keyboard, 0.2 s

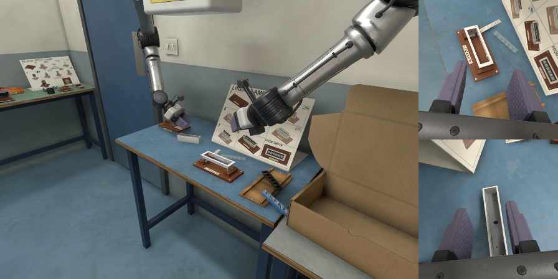R -118 433 1112, 74 63 -26, -33 0 -94, 41. L 101 274 694, -29 57 77, 94 0 35, 50. Base. Camera 526, 0 42 91, 100 1 0

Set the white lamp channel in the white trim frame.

R> d11 f27 s4 q1
